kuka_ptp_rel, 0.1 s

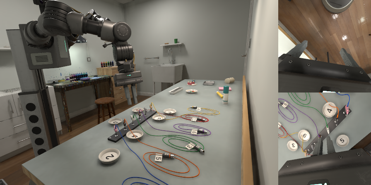R joints 97 60 -115 70 -72 -8 0, 529 -648 915, 7 -30 -95, -98 -19 -2, 14. L joints 123 -20 -128 74 -48 42 -170, 519 -96 1051, 0 0 -100, 0 100 0, 110. Torso joints 754. Camera 451 -1241 1097, 18 96 -24, 98 -20 -6

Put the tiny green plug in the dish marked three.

R: PTP_REL {A1 -0.66, A2 0.29, A3 -0.24, A4 -1.75, A5 1.16, A6 0.20, A7 -1.86}
L: PTP_REL {A1 0.01, A2 -0.05, A3 0.00, A4 -0.04, A5 -0.01, A6 0.02, A7 0.02}
